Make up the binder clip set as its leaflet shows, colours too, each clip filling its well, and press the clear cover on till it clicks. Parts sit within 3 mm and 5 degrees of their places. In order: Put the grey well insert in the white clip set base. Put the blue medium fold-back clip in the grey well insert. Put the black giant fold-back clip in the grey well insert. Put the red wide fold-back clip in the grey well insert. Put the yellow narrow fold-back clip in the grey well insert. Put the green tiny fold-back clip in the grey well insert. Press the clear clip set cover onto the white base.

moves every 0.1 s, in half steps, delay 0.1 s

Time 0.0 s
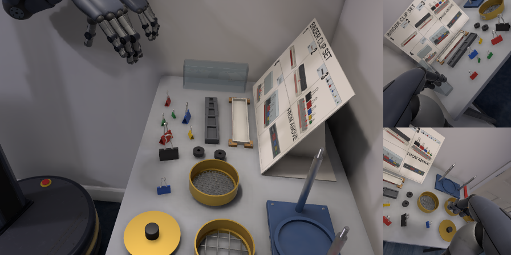C539 R464581410500600500591500459096t515488623i521606624m504606625r487607622l472604602e404538348 L462614502500600500408500540096t515512623i521394624m504394625r487393622l472396602e369599518

hold
B503500496
B511500485
B521499470
R506504493 L506502493 B530499455
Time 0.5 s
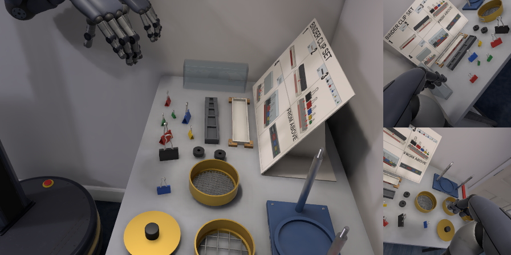C539 R465580406500600500590500457096t515488623i521606624m504606625r487607622l472604602e404538346 L465613498500600500410500543096t515512623i521394624m504394625r487393622l472396602e372599516

B538498445
R504504491 L506500493 B544497437
B548497431
L498498498 B549497430
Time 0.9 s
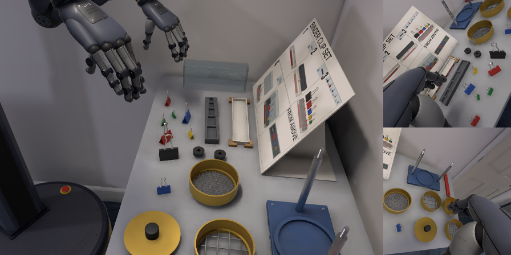C539 R471581376500600500581500441096t515488623i521606624m504606625r487607622l472604602e400538330 L488614467500600500419500558096t515512623i521394624m504394625r487393622l472396602e397599503

B548497431
B545497436
B540498444
B532498455
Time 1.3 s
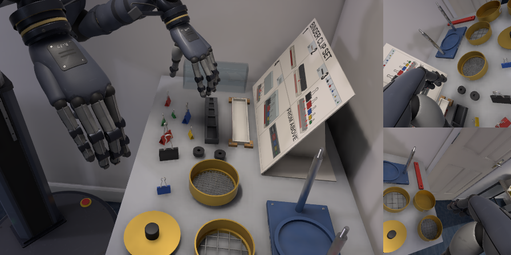C539 R471581341500600500567500426096t515488623i521606624m504606625r487607622l472604602e391538311 L506614426500600500432500574096t515512623i521394624m504394625r487393622l472396602e425599481

R497496505 B523499467
L496498507 B513499482
hold
R500496510 L498500510
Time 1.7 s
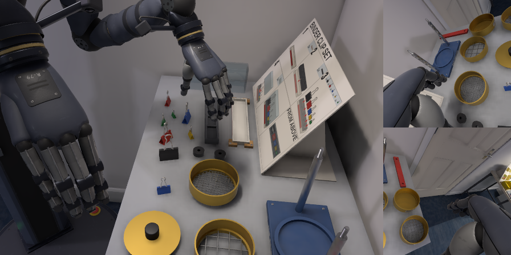C539 R468581326500600501561501421096t515488623i521606624m504606625r487607622l472604602e386538301 L510614409500600501439499579096t515512623i521394624m504394625r487393622l472396602e437599467

hold
R500500500
hold
hold
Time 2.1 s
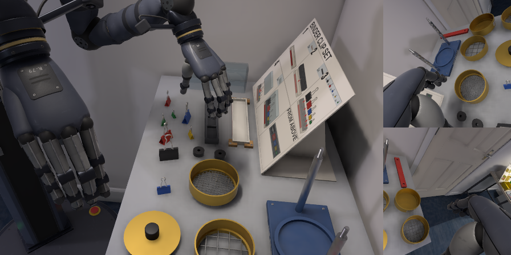C539 R469581328500600500561500421096t515488623i521606624m504606625r487607622l472604602e386538302 L510614410500600500439500579096t515512623i521394624m504394625r487393622l472396602e436599467

hold
L500498502
hold
hold
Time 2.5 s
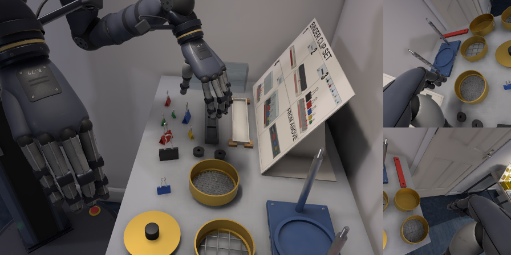C539 R468581328500600500561500421096t515488623i521606624m504606625r487607622l472604602e386538302 L510614410500600500439500579096t515512623i521394624m504394625r487393622l472396602e436599467

hold
Li501500500r500507501l500501500
Li502500500m501500500r500533498l502518507
Lm502500500r502561474l505549500
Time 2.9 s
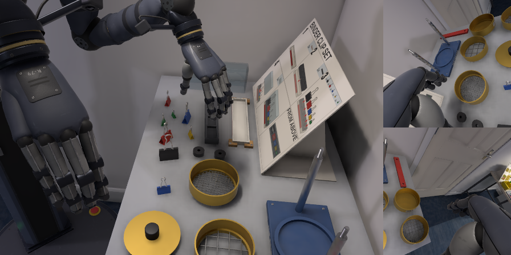C539 R468581327500600500561500421096t515488623i521606624m504606625r487607622l472604602e386538302 L510614410500600500439500579096t515512623i522394624m504394625r487397622l472397603e437599467

Li502500500r502555453l507563475
Lr504532452l505544455
Lr502506471l503516461
Lr500501491l501501481
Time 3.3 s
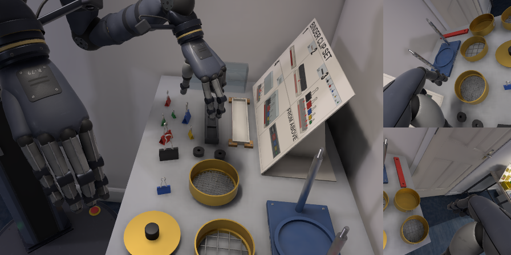C539 R468581327500600500561500421096t515488623i521606624m504606625r487607622l472604602e386538302 L510614410500600500439500579096t515512623i524395624m506394625r490460575l478462573e437599467

Lr500500494l501500493
L501504506500504500500t500493501i500510501m500508500l501500495e505494515
L504510517500516500500t500488501i500515501m500512500e516482549
L510518531500528500500t500488501i500514500m500512500e528472570
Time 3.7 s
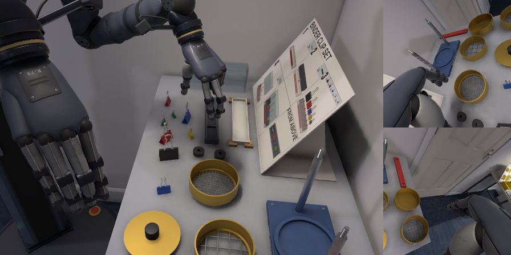C539 R468581327500600500561500421096t515488623i521606624m504606625r487607622l472604602e386538302 L510614411500600500441500581094t515508624i524401625m506398625r490460566l479461560e437598469

L512528539500540500500t500487500i500511500m500512500
L513530542500550500500t500489500i500505500m500511500
L513530542500556502500t500494500i500504500m500505500
L514528540500558502500t500499500i500501500m501500500
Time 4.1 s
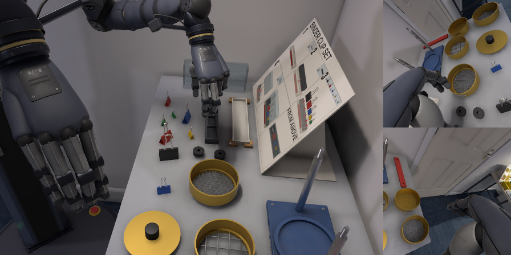C539 R468581328500600500561500421096t515488623i521606624m504606625r487607622l472604602e386538302 L513620419500600501471499596065t515493624i524414625m506413625r490460566l479461559e444592483

L512526538498558500500t500493500i500505500m500503500r500500499e547474527
L511526535498558500500t500498500i500501500m500502500r500499500e547476519
L509524535500560500500t500493500i500504500m500504500e552474514
L511524535500560500500t500502500i500498500m500501500r500500501e555474510
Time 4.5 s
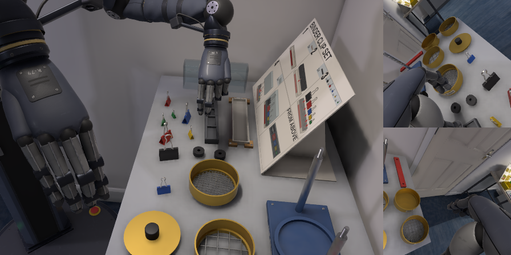C539 R468581328500600500561500421096t515488623i521606624m504606625r487607622l472604602e386538302 L515626427500600500515500599058t515489624i524417625m506415625r490460566l479461559e454585490

L511524533500558500500e556476506
L509522533500558500500i500498500m500499500e555476502
L511522533500560500500
L511524533500560500500
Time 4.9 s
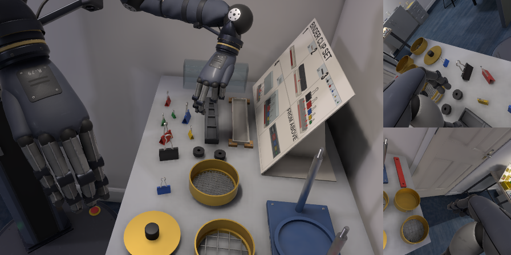C539 R468581328500600500561500421096t515488623i521606624m504606625r487607622l472604602e386538302 L518631435500600500557500582060t515490624i524416625m506416625r490460566l479461559e466580492

L511524533500560500500
L511524535502558500500
L511526535500558498500e546470494
L510526537500558498500e548464496
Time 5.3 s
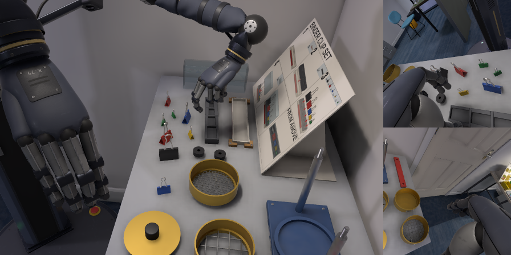C539 R468581327500600500561500421096t515488623i521606624m504606625r487607622l472604602e386538302 L520637442500600500587500549060t515491624i524416625m506415625r490460566l479461559e477574490

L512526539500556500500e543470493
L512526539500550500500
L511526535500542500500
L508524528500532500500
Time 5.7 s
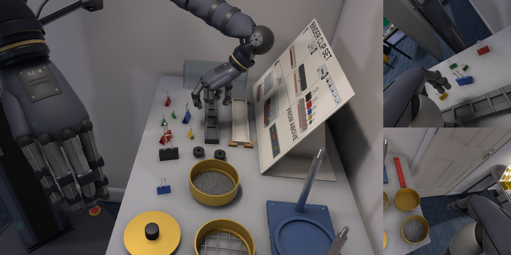C539 R468581328500600500561500421096t515488623i521606624m504606625r487607622l472604602e386538302 L522643451500600500599500511060t515491624i524416625m506415625r490460566l479461559e486568489

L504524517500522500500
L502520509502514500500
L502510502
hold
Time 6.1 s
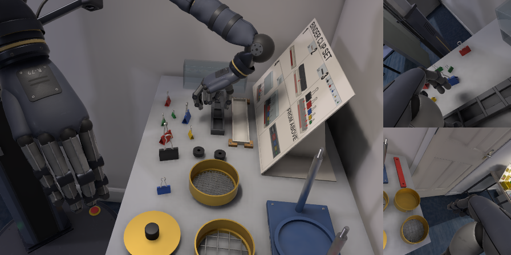C539 R468581328500600500561500421096t515488623i521606624m504606625r487607622l472604602e386538302 L524647454499600500600501496060t515491624i524416625m506415625r490460566l479461559e488569486

hold
L503500513500500498500
L509500526498502498500
L511500535
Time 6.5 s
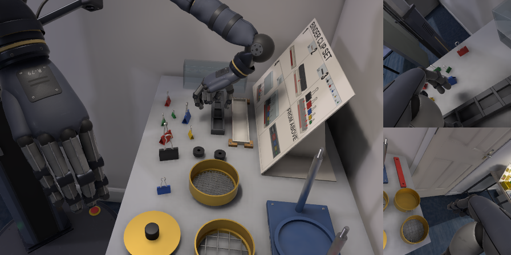C539 R468581327500600500561500421096t515488623i521606624m504606625r487607622l472604602e386538302 L524647456500600501600500496060t515491624i524416625m506415625r490460566l479461559e488568487

L511500535
L508498528500502500500
L505498522
hold
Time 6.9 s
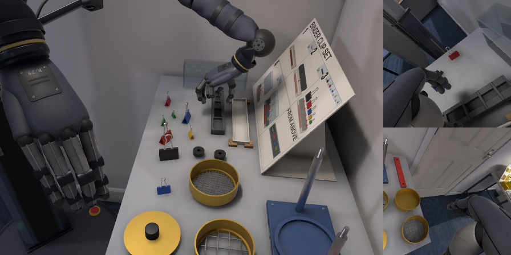C539 R468581328500600500561500421096t515488623i521606624m504606625r487607622l472604602e386538302 L526647463500600500600500494060t515491624i524416625m506415625r490460566l479461559e488566489

L502500502
hold
hold
L498510500
L498520500
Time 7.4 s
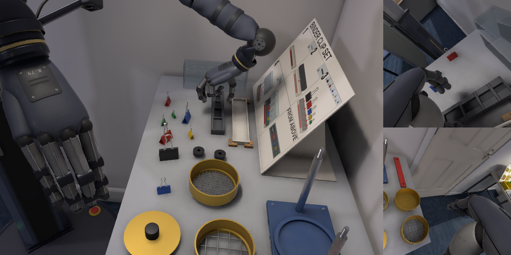C539 R468581327500600500561500421096t515488623i521606624m504606625r487607622l472604602e386538302 L526647464500600500600500494060t515491624i524416625m506415625r490460566l479461559e489566489

L500526500
L500528500
L500528500
L500524500
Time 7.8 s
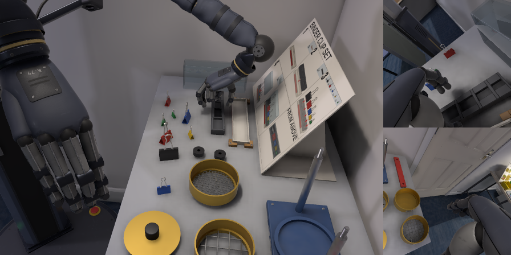C539 R468581327500600500561500421096t515488623i521606624m504606625r487607622l472604602e386538302 L526653464500600500600500494060t515491624i524416625m506415625r490460566l479461559e489568486

L500518500
L500512500
L500506500
hold
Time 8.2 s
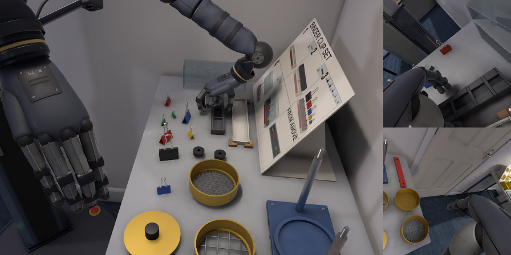C539 R468581327500600500561500421096t515488623i521606624m504606625r487607622l472604602e386538302 L526657464500600500600500494060t515491624i524416625m506415625r490460566l479461559e489571483

hold
Lt500495500i500504500m500504500
Li500505500m500505500
Lt500495500i500505500m500505500
Lt500496500i500505500m500505500
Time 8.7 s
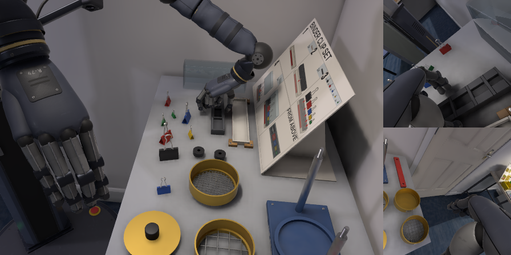C539 R468581327500600500561500421096t515488623i521606624m504606625r487607622l472604602e386538302 L526657464500600500600500494054t515487624i524419625m506418625r490460566l479461559e489571483

Lt500496500i500505500m500505500
Lt500496500i500505500m500505500
Lt500496500i500505500m500505500
Lt500496500i500505500m500505500
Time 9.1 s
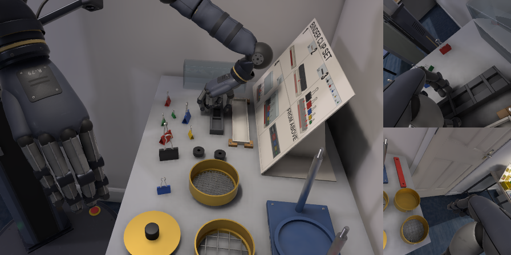C539 R468581327500600500561500421096t515488623i521606624m504606625r487607622l472604602e386538302 L527657464500600500600500494044t515483624i524425625m506424625r490460566l479461559e489571483

Lt500496500i500505500m500505500
Lt500501500i500505500m500505500
Lt500494499i500503499m500503499r500500499
Lt501481496i499507498m500507497r500500497l500500498
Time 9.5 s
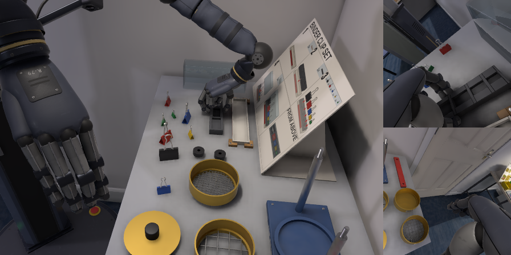C539 R468581327500600500561500421096t515488623i521606624m504606625r487607622l472604602e386538302 L526657464500600500600500494038t515482625i524429626m506429626r490460566l479461559e489571483

Lt503468491i498511496m500511495
Lt503468490i498514496m499513495r500500497l501500497
L500496500t503468490i498516496m499515495r500500497l501499497
L498482500500494500500r500500497
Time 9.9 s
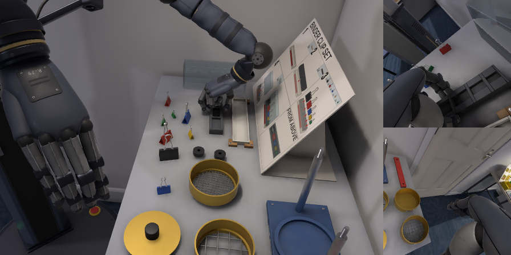C539 R468581327500600500561500421096t515488623i521606624m504606625r487607622l472604602e386538302 L527657464500600500600500494035t515479624i523429625m506429625r490460563l479461557e489571483

L498466500500484500500r500500497l500499498
L500460500500468500500r500500497l500500498
L500462500500452500500
L500464500500442500500r500499497l500499498
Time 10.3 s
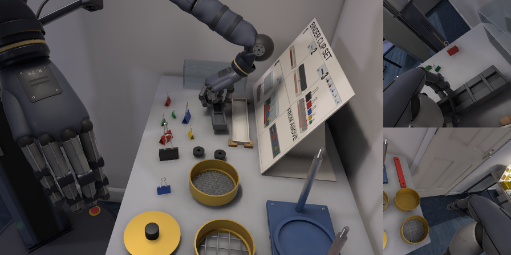C539 R468581327500600500561500421096t515488623i521606624m504606625r487607622l472604602e386538302 L527651464501600500600499508034t515479624i523430625m506430625r490460560l479460554e488568487

L502466498500438500500
L504470499500438500500
L505472497500438500500r500499499l500499499
L505472497500436500500
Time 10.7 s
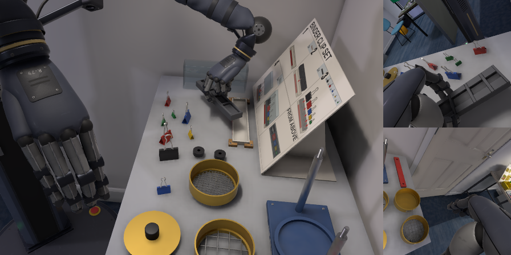C539 R468581327500600500561500421096t515488623i521606624m504606625r487607622l472604602e386538302 L527644464500600500586499551034t515479624i523430625m506430625r490459557l478459552e482567494

L507474495500436500500
L510478494500438500500t502469490r499499499
L514482493500438500500
L516486491500438500500
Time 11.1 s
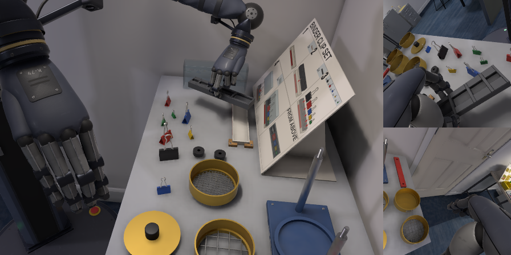C539 R468581327500600500561500421096t515488623i521606624m504606625r487607622l472604602e386538302 L529638463500600501552499585034t515479624i523430625m506430625r490458557l478458551e473569499

L519490490500438500500
L521496488500438500500
L521502488500436500500
L519506490500436498500
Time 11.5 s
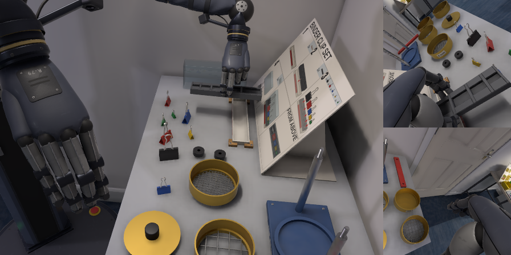C539 R468581327500600500561500421096t515488623i521606624m504606625r487607622l472604602e386538302 L533636461499600501507499600034t515479624i523430625m506430625r490458556l478458551e464572500

L519508490500438498500
L519508490500438500500
L519510488500438500500
L519514488500438498500
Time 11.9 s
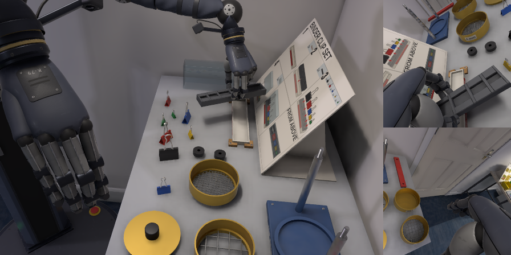C539 R468581328500600500561500421096t515488623i521606624m504606625r487607622l472604602e386538302 L538638459499600501460499592034t515479624i523430625m506429625r490458556l478458551e456577499

L519516488500438498500
L519518490500436500500
L519520490500436500500
L516524491500440498500e471550434
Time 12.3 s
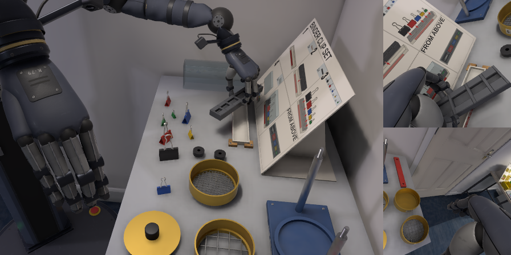C539 R468581328500600500561500421096t515488623i521606624m504606625r487607622l472604602e386538302 L542642456499600500422499563034t515479624i523430625m506429625r490458556l478458551e450584494

L512526492500442498500
L508528493500450500500
L505528497502460500500
L502526498502470500500
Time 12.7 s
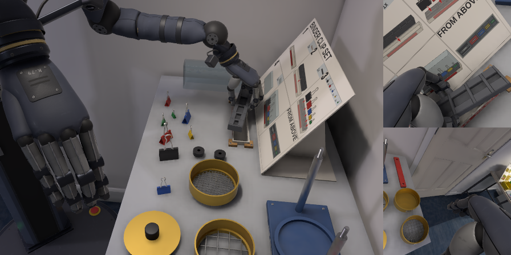C539 R468581327500600500561500421096t515488623i521606624m504606625r487607622l472604602e386538302 L545647455500600499403500525034t515479624i523430625m506429625r490458556l478458551e444594479

L500522500500482500500
L500514500500492500500
hold
L498500500502500500500
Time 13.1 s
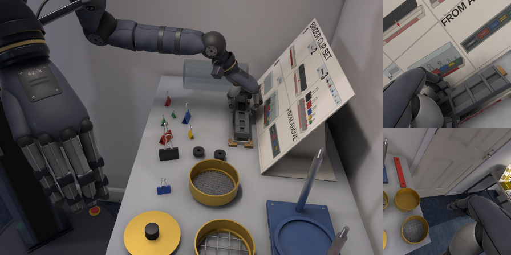C539 R468581327500600500561500421096t515488623i521606624m504606625r487607622l472604602e386538302 L545652455500600499400500509034t515479624i523430625m506429625r490458556l478458551e443597471

hold
hold
L500500500
L500502502498500500500
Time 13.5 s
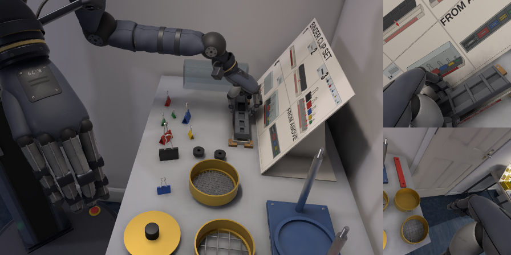C539 R468581327500600500561500421096t515488623i521606624m504606625r487607622l472604602e386538302 L545652455499600500400499509034t515479624i523430625m506429625r490458556l478458551e443597471

L498506502496498499500
L498508502
L498510500
L500510500
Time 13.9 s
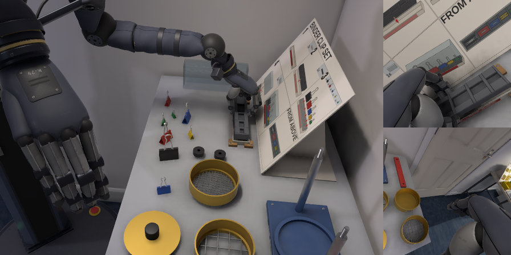C539 R468581327500600500561500421096t515488623i521606624m504606625r487607622l472604602e386538302 L545653455500600498400500508034t515479624i523430625m506429625r490458556l478458551e443597471

L500512500
L500510500
L500510500
L500508500
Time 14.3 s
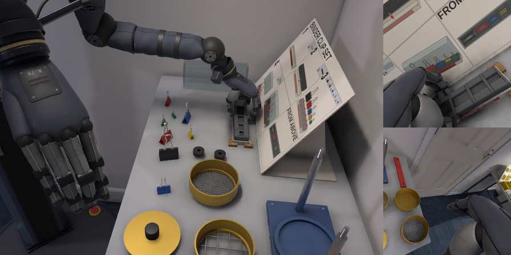C539 R468581327500600500561500421096t515488623i521606624m504606625r487607622l472604602e386538302 L545656455500600498400500508034t515479624i523430625m506429625r490458556l478458551e443597470

hold
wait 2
Lt501484496i499508498m500508498
Lt500499500i500500501m500500501
Lt500501500i500498500m500498500
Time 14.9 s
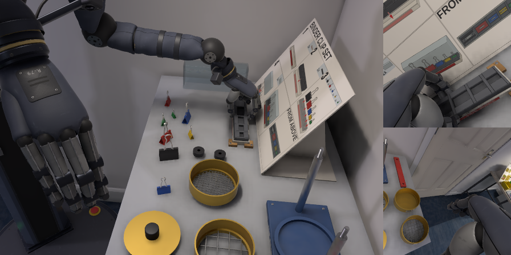C539 R468581327500600500561500421096t515488623i521606624m504606625r487607622l472604602e386538302 L545656455500600499400500509035t515479624i523430625m506430625r490458556l478458551e443598470

L498506500t500502500i500497500m500497500
Lt500502500i500496500m500495500
Lt500507500i500492500m500491501r500501502l500501501
Lm500488501r501503503l500500503
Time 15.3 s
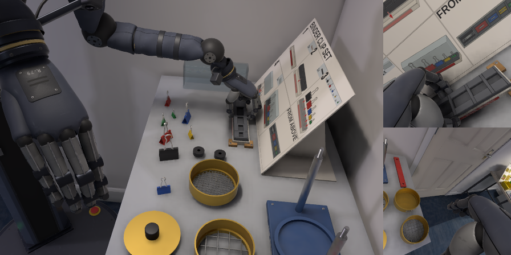C539 R468581327500600500561500421096t515488623i521606624m504606625r487607622l472604602e386538302 L545656455500600499400500508040t515482624i523427625m506429624r490458556l478458551e443598470

Lt500504500m501487502r500501506l500501504
L502500500t501500500m501497500r500501504
Lm500502500r500500503l501503504
L500490500r500500502l501502503
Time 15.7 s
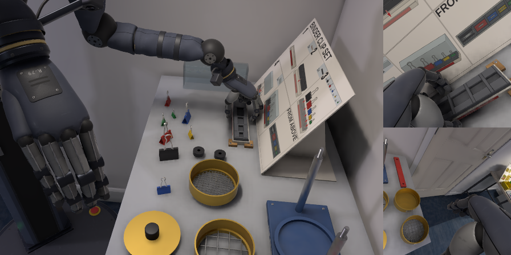C539 R469581327500600500561500421096t515488623i521606624m504606625r487607622l472604602e386538302 L545657455500600499400500509055t515488624i523420625m506416626r490460561l478459555e443598470

L498476500m500502500r500500502l501501503
L500464500r500500502
L500460500r500500502l500500502
L500462502r500500502
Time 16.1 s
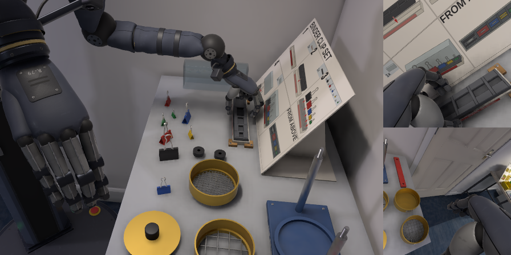C539 R468581327500600500561500421096t515488623i521606624m504606625r487607622l472604602e386538302 L545652455500600499400500508052t515487624i523420625m506420625r490460564l479461558e443597471

L498466502500500500500
L498470500
L500476498
L500484500
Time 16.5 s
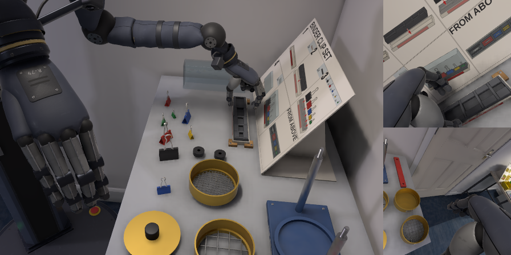C539 R468581327500600500561500421096t515488623i521606624m504606625r487607622l472604602e386538302 L545645455500600499400500508052t515487624i523420625m506420625r490460566l478461560e442597473

hold
hold
hold
Lt500501500i500498500m500501500
Lt500506501i499492501m499510497
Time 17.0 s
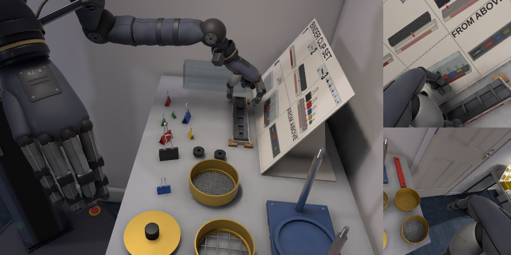C539 R468581327500600500561500421096t515488623i521606624m504606625r487607622l472604602e386538302 L545643455500600499400500508052t515487624i523420625m506420625r490460566l478461560e442596473

Lt500515501i496483501m499529479
Lt500521499i494479499m499534460
Lt500519498i494483497m500523460
Li498491498m501508471
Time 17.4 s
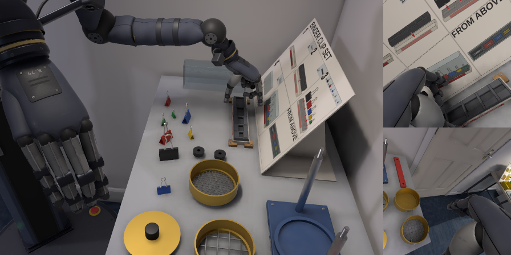C539 R468581327500600500561500421096t515488623i521606624m504606625r487607622l472604602e386538302 L545643455500600499400500508063t515504625i519400626m505453595r490460566l478461560e442596473

Li497497499m501503490
Lm500501494
hold
Lt500497501i499503501
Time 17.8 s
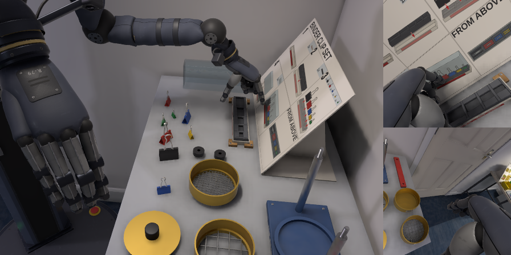C539 R468581327500600500561500421096t515488623i521606624m504606625r487607622l472604602e386538302 L545643455500600499400500508072t515512623i515394624m506457576r490460566l478461560e442596473

L492498488500504500500t500487502i500514502
L479494473500508500500t500484501i500516501
L463492453500514500500i500513500e478496516
L448492431500524500500t500491499i500510499e476490527
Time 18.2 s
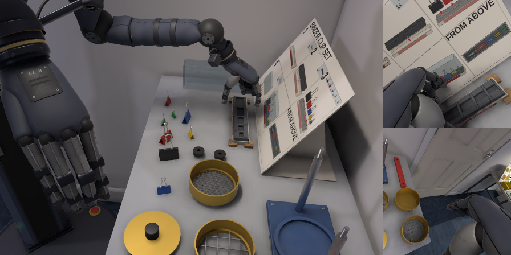C539 R469581327500600500561500421096t515488623i521606624m504606625r487607622l472604602e386538302 L542642451500600499401500513051t515498625i515409625m506456575r490460566l478461560e441597473

L438490417500534500500t500488500i500513500e474490525
L432490409500542500500t500485500i500513500
L428490406500546500500t500487500i500513500
L428488406500550500500t500490500i500512500
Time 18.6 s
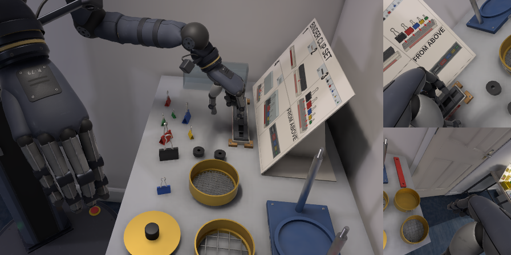C539 R468581327500600500561500421096t515488623i521606624m504606625r487607622l472604602e386538302 L528640432500600499408501539030t515484625i515423625m506456575r490460566l478461560e436595478

L429488404500554502500t500492500i500511500
L429490404500554502500t500492500i500504500
L429490404500554500500t500497500i500504500
L431488405500552500500t500496500
